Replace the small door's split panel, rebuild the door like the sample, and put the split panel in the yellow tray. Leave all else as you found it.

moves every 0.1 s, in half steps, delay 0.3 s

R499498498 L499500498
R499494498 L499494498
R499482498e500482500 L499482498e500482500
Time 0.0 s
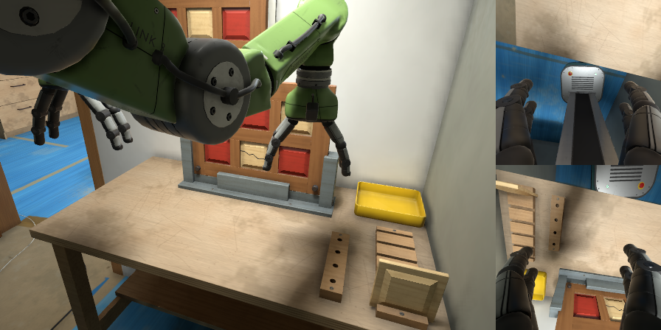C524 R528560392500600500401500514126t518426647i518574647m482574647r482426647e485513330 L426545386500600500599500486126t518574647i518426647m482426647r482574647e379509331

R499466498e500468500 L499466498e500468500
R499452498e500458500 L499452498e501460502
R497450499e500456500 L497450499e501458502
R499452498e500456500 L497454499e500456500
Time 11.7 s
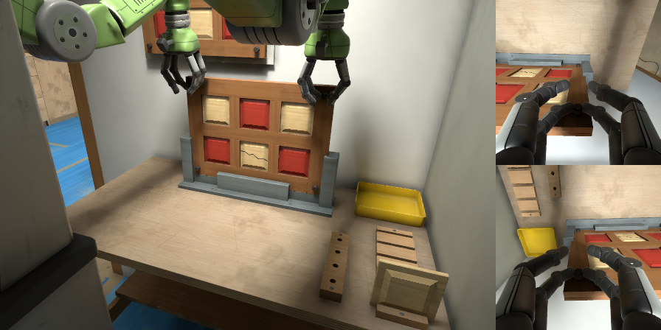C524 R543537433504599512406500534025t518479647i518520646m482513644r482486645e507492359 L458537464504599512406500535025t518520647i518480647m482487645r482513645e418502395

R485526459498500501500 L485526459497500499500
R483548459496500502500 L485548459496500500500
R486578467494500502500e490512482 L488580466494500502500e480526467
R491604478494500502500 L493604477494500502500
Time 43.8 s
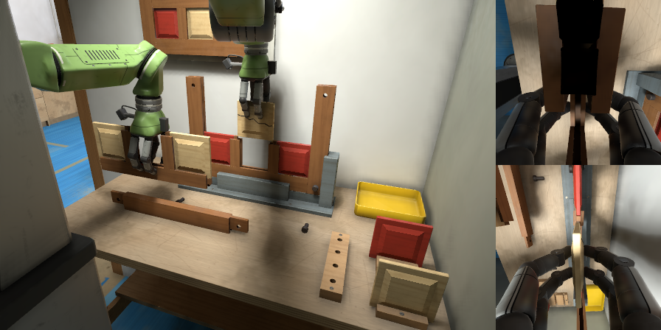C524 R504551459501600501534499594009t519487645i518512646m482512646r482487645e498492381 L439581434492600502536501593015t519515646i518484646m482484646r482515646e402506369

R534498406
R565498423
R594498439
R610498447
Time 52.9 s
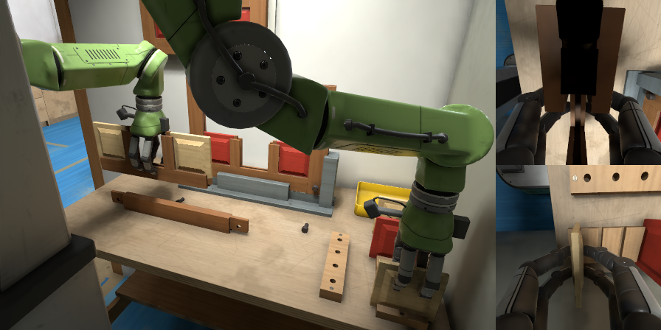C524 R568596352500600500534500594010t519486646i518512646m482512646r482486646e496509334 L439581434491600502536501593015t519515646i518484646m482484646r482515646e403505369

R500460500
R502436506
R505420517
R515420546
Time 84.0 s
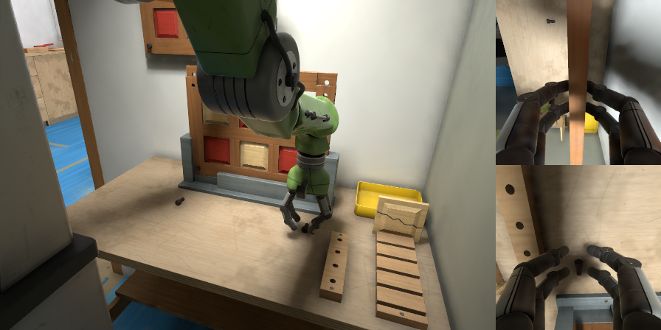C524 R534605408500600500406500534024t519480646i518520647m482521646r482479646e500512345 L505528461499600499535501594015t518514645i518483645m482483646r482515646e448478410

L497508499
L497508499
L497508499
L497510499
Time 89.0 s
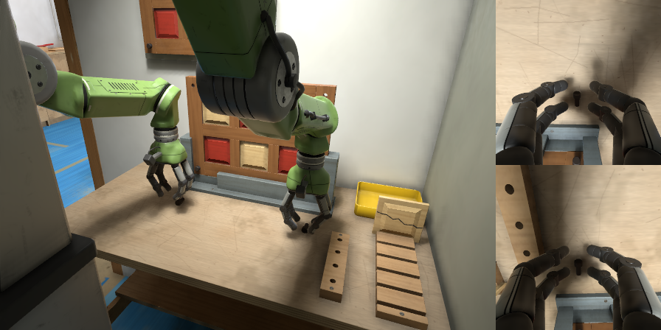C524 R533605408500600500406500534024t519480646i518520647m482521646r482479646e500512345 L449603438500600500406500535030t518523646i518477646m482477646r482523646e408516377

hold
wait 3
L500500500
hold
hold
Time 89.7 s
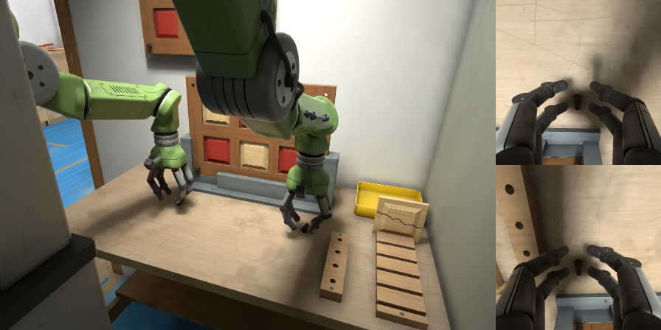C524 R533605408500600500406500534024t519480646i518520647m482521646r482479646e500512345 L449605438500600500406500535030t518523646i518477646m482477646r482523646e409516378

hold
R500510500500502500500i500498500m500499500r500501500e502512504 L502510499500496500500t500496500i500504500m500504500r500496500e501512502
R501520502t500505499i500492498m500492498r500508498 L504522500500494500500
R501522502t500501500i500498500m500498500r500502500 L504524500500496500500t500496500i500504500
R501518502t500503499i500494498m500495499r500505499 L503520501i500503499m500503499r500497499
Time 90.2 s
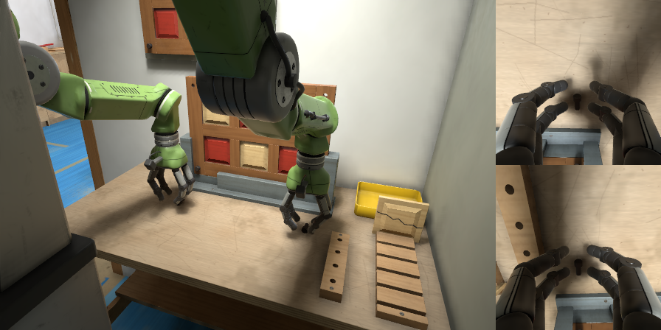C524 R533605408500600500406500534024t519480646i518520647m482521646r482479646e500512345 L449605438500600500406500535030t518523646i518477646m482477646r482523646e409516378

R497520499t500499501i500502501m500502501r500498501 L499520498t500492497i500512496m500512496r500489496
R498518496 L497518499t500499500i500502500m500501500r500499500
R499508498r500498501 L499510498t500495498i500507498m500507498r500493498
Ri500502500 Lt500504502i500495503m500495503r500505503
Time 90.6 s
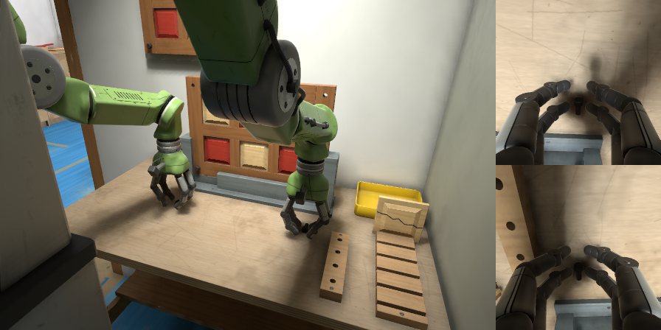C524 R534610408499600500406500535017t519482646i518516646m482517646r482483646e501514347 L450610439500600500405500532021t518518646i518481646m482481646r482519646e410518380

Li500495502
Ri500501500 Li500495502m500495503r500505503
Lm500497501r500503501
Li500499500m500516494r500484494
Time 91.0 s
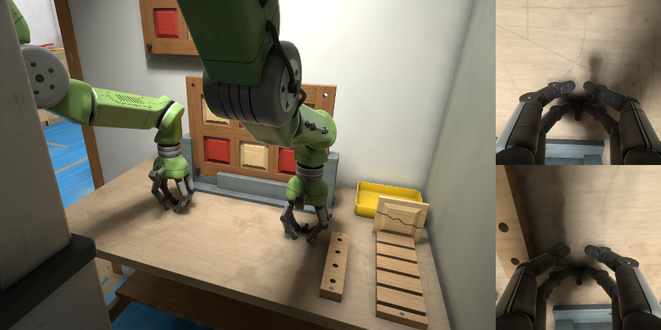C524 R534612408500600500406500535020t519482647i518517647m482518646r482482646e502514348 L450612439500600500405500532011t518514645i518487645m482485645r482515645e411518381

hold
hold
Lm500512495r500488495
hold
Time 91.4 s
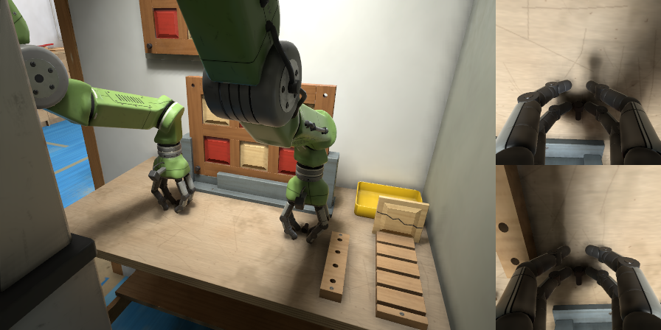C524 R534612408500600500406500535020t519482647i518518646m482518646r482482646e502514347 L450612439500600500405500532020t518518647i518483646m482486646r482514646e410518381

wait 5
Rm500485494r500515494
Rm500484494r500516494
Rm500485493r500515493
Rm500485493r500515493
hold
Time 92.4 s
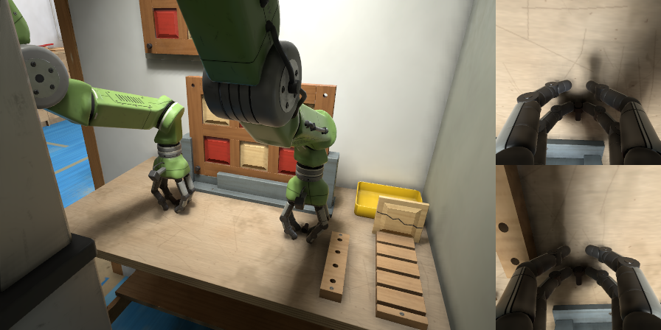C524 R534612408500600500406500535020t519482647i518518646m482514645r482486645e502514347 L450612439500600500405500532020t518518647i518482646m482487645r482514645e411518381

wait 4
R499480498 L497484499
R500458500 L498466501
R502432506504500498500 L502444506504500498500
R504412514506500498500 L503426507506500498500
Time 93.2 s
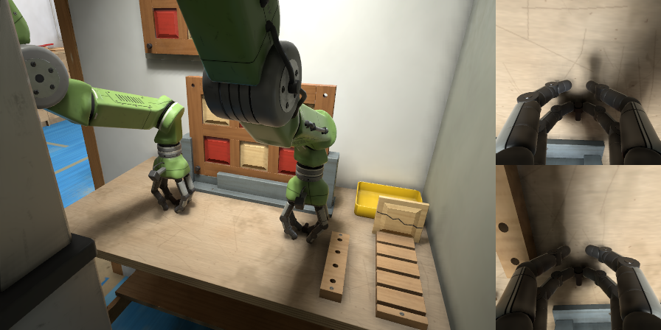C524 R534612408499600500406500535020t519482647i518518646m482513644r482487645e502514347 L450612439500600499405500532020t518518647i518482646m482487645r482514645e411518381

R508394525509498496500 L506410519507502497500
R512384534513498495500 L510400530511502495500
R513378536511498495500 L512394534512502497500
R511376532507500497500 L510390530510502498500
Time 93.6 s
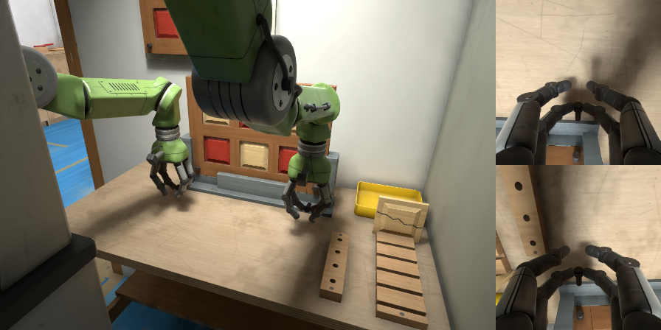C524 R535592411501600505406500535020t519482647i518518646m482513644r482487645e499512342 L450596441502600503405500532020t518518647i518482646m482487645r482514645e408517376

R508374525504500498500 L509388527507502497500
R506372519 L507388521
R505372517 L507386517
R505378517500500500500 L506386515
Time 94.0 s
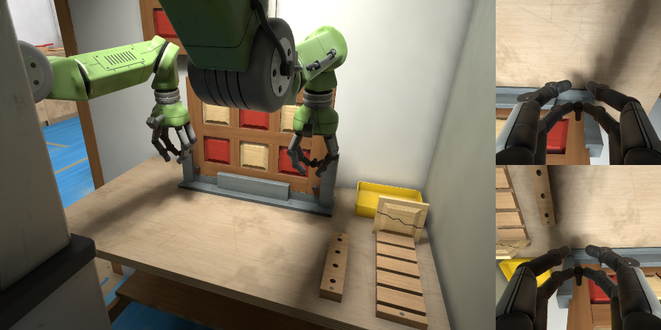C524 R537569418504599511406500534020t519482647i518518646m482513644r482487645e499509342 L453575447504599511406500534020t518518647i518482646m482487645r482514645e407515376

R508404525 L504390516
R511434532 L506400519
R513462536 L509426527
R511480532 L511450532
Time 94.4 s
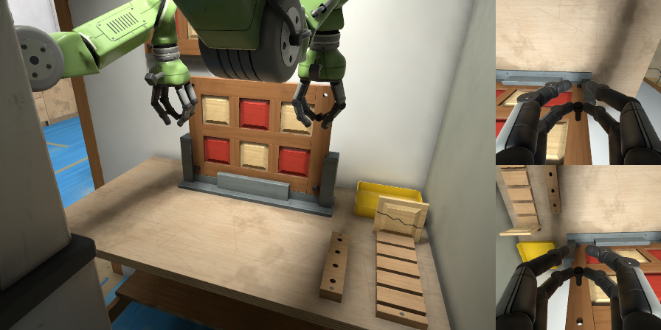C524 R539541423504599512406500534020t519482647i518518646m482513644r482487645e502500349 L454548451505599512406501534020t518518647i518482646m482487645r482514645e411509382

R506492519 L511472532
L510486528
L504494514
hold
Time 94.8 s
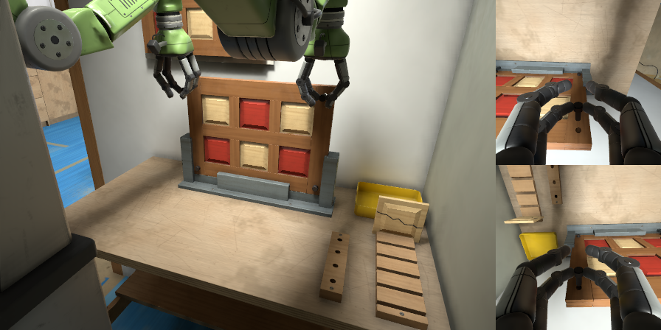C524 R541536429504599511406500534020t519482647i518518646m482513644r482487645e505496355 L456537457505599511406501534020t518518647i518482646m482487645r482514645e415504388

R498498496
L499498498502500499500
hold
L500500500
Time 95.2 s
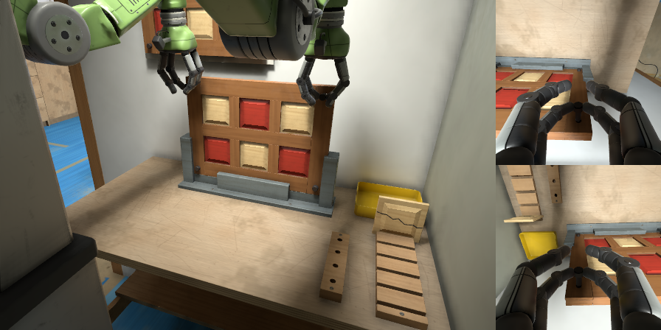C524 R541536429504599511406500534020t519482647i518518646m482513644r482487645e506496356 L457536460504599511406500534020t518518647i518482646m482487645r482514645e417503392

hold
R501500502503500501500 L498500501503502501500
R502502504504500500500 L498502505504504500500
R502502504504498498500 L498504505
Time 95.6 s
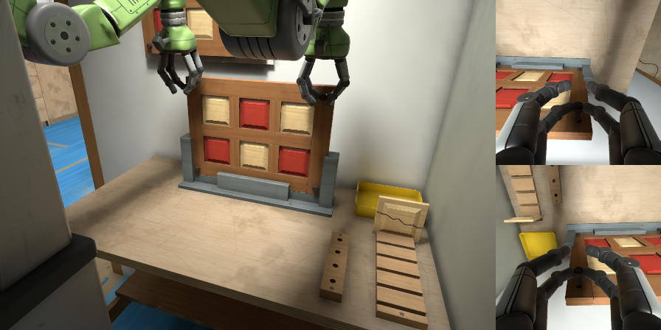C524 R541536429504599511406500534020t519482647i518518646m482513644r482487645e506496356 L457536460505599512406500534020t518518647i518482646m482487645r482514645e417503392

R502502504504498498500 L500504506
R500502506 L500502506
R502502506 L501498508
R502500506 L504496514
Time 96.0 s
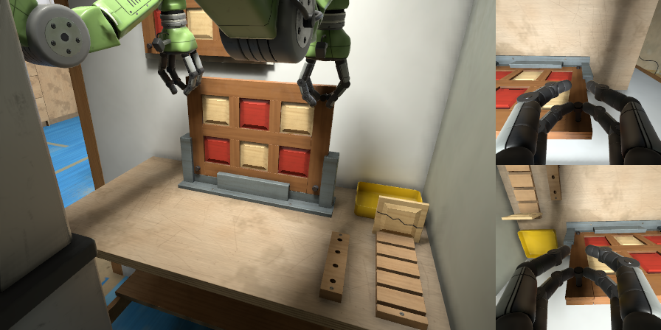C524 R542537430504599514406499533020t519482647i518518646m482513644r482487645e506497356 L457537462505599513407500536020t518518647i518482646m482487645r482514645e417503392

R503498507 L505498517
R503498512 L505500517
R504498516 L504498516
R504498516 L504498509
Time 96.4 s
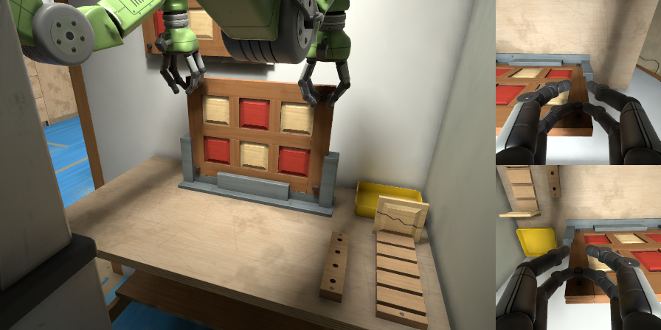C524 R543537432504599514406499533020t519482647i518518646m482513644r482487645e506497357 L458537464505599513407500536020t518518647i518482646m482487645r482514645e418503394

R504498516e507490517
Re505492511
R500498500
hold
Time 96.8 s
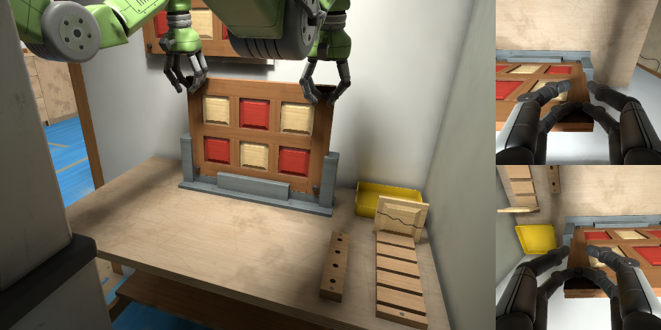C524 R544537436504599514406499533020t519482647i518518646m482513644r482487645e508497360 L460537467505599513407500536020t518518647i518482646m482487645r482514645e419502397

hold
hold
hold
R500498500m500492497r500508497 Lm500506498r500494498
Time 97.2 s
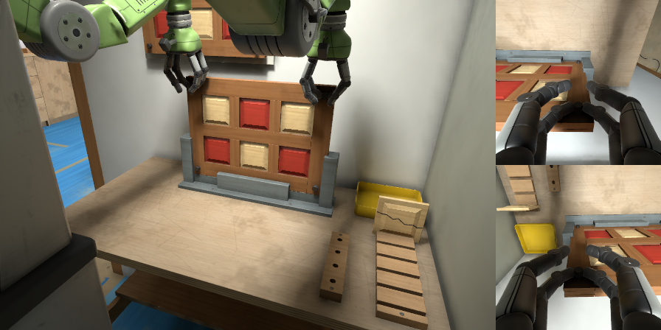C524 R544537437504599514406499533020t519482647i518518646m482513644r482487645e508496361 L460537467505599513407500536020t518518647i518482646m482487645r482514645e419502397

Rm500499500r500501500 L498498501m500501500r500499500
Rt500499500i500501500m500501500r500499500 Lt500501500i500499500m500499500r500501500
R498500501t500498500i500502500m500501500r500498500 Lt500502500i500498500m500499500r500502500
Rt500497500i500503500m500502500r500498500 Lt500503500i500497500m500498500r500502500
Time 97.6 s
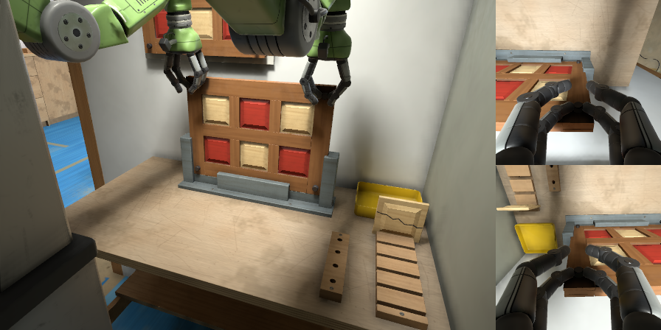C524 R544537437504599514406499533020t519482647i518518646m482514645r482486645e508496361 L460537467505599513407500536020t518518647i518482646m482486646r482514646e419502397

Rt500496500i500504500m500503500r500497500 Lt500504500i500496500m500497500r500503500
Rt500492500i500508500m500511501r500489501 Lt500508500i500491500m500488500r500512500
R498498496m500514501r500485501 L499500498i500493500m500485500r500515500
R498498486498500501500i500505500m500514502r500485502 L493498488i500495500m500486500r500515500
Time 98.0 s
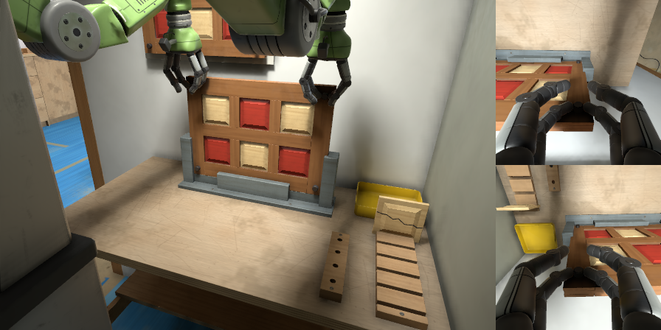C524 R544537437504599514406499533026t519478647i518521647m482516645r482485645e508496361 L459537467505599513407500536026t518521647i518479646m482484646r482516646e419502397

R498496475496502502500r500488501 L484498478498498501500m500493500r500511500
R505496470m500501501r500498501 L476498480496498502500m500500501r500501501
R513496473497500499500m500498500r500503500 L471498488m500503501r500497501
R522498480m500497500 L467500499r500495501
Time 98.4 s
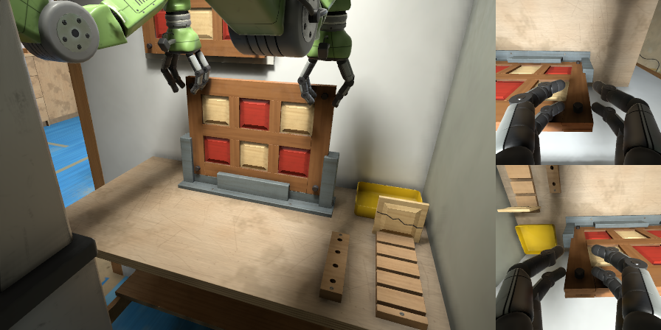C524 R544537435504599513406499534039t519472647i518527647m482529646r482470646e508496361 L459537466505599513406500535039t518528647i518473647m482470646r482531646e419502396

R525500487498500501500 L473500507r500497500
R518500501 L486500512
R508498510 L499498513
R505498513 L504498514
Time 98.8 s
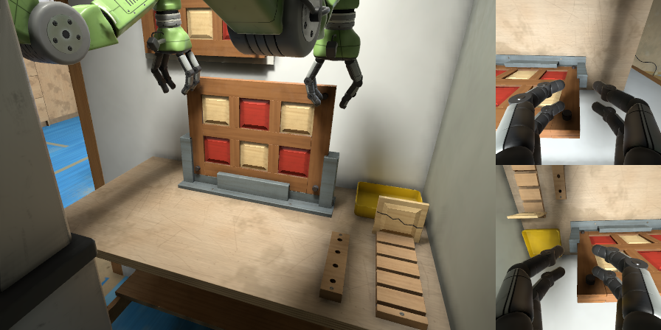C524 R548537430504599512406500534040t519472647i518528647m482529647r482471646e508495358 L452537465504599512406500535040t518528647i518472647m482471647r482529647e416502394

R502498510 L502498510
R500498504 L500498504
R500498500 L497498499
R495498487 L495500487
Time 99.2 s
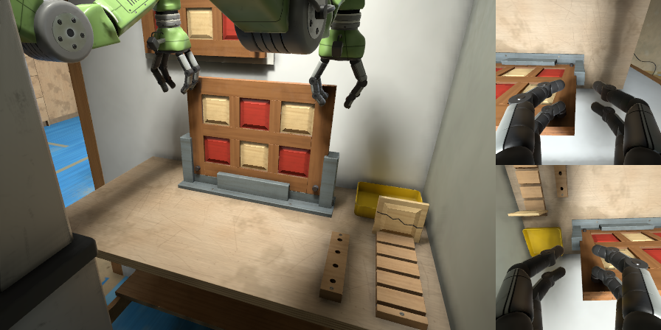C524 R550537432503599511406499534040t519472647i518528647m482528647r482471646e510495360 L452537468504599512406500535040t518528647i518472647m482472647r482528647e416502396

R488498472 L490500472
R486498462 L486500462
R486498462 L485498463
R489498474 L489498474
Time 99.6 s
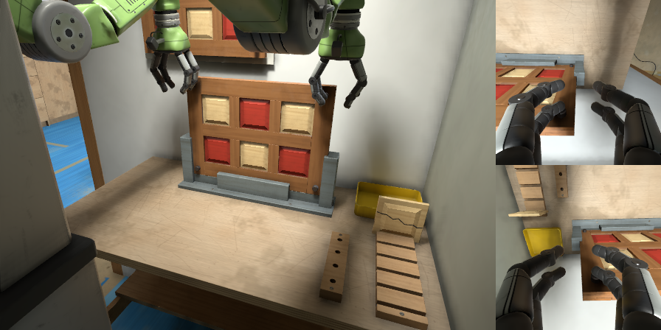C524 R549537430504599511406499534040t519472647i518528647m482528647r482471646e509495358 L451537465504599512406500535040t518528647i518472647m482472647r482528647e415502394

hold
hold
hold
hold
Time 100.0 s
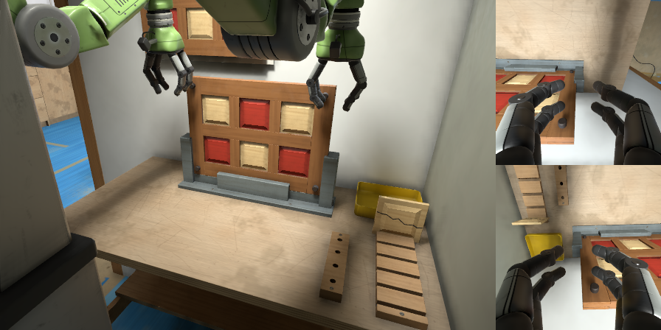C524 R547536424504599512406499534040t519472647i518528647m482528647r482471646e507496354 L449536460504599512406500535040t518528647i518472647m482472647r482528647e413503390

R504504494500506500500t500503500i500497500m500497500r500503500 L495504487
R507510486500516500500t500505500i500495500m500495500r500505500 L488510472
R516520480501526502500t500505500i500495500m500495500 L487514464
R525528477499534503500t500501500i500499500m500498500r500501500 L486516462
